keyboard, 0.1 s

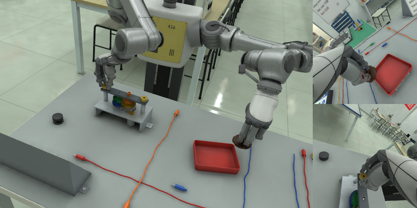R -125 525 768, -1 100 0, -66 0 76, 15, tips 16 34 134, 26 65 135, 6 65 135, -11 47 60. L 320 519 547, 0 100 0, 36 0 93, 9, tips 16 -36 134, 26 -63 136, 7 -61 136, -11 -46 63. Camera 648, 7 61 79, 99 -11 0

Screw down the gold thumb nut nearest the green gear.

R> q1 x14 thumb 1 -7 2 index 1 3 1 middle 0 4 1 L> x9
